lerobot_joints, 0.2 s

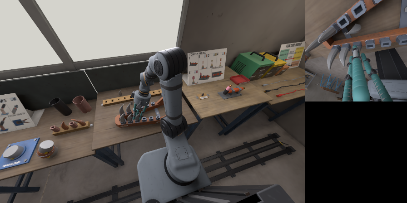R joints 5 -21 11 133 17 51 -40, 417 148 107, -15 32 -94, 29 -89 -35, 34. Torso joints 699. Base. Camera 15 148 729, 62 -17 -76, -27 -96 0
{"j1.pos": 5.2, "j2.pos": -20.7, "j3.pos": 11.0, "j4.pos": 132.9, "j5.pos": 16.7, "j6.pos": 51.2, "j7.pos": -39.7, "grip.pos": 26, "t1.pos": 698.6, "forward.pos": 0.0, "left.pos": 0.0, "turn_left.pos": 0.0}

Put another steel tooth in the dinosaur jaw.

{"j1.pos": 5.6, "j2.pos": -20.6, "j3.pos": 9.8, "j4.pos": 131.9, "j5.pos": 14.8, "j6.pos": 53.5, "j7.pos": -39.2, "grip.pos": 26, "t1.pos": 698.6, "forward.pos": 0.0, "left.pos": -0.1, "turn_left.pos": 0.0}
